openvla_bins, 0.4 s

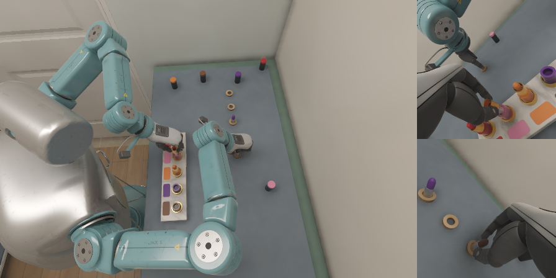R 105 43 811, 3 44 90, 97 -22 7, 10, tips 16 28 124, 16 64 125, 6 43 73. L -115 35 759, 4 43 90, -100 7 1, 5, tips 15 -33 124, 16 -61 125, 7 -45 63. Base. Camera 799, -3 -44 -90

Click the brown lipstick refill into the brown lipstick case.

128 129 131 128 128 128 21 128 128 128 128 129 129 128 128 128 128 131 133 128 128 128 0 128 128 128 128 128 128 128 128 128 128 128 128
